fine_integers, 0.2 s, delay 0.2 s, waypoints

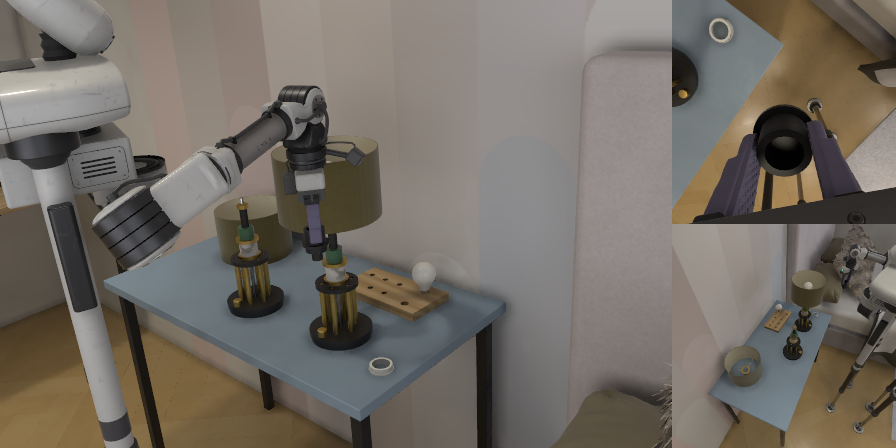R 509 -189 380, 1 0 -100, -37 -93 0, 37. Base. Camera 89 -1199 802, 39 85 -35, 89 -44 -8
50870,-18886,38000,-30856,5860,-89,3680,0,0,0

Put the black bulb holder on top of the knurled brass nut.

50849,-18805,38054,-30847,5943,-132,47,-3215,7448,905
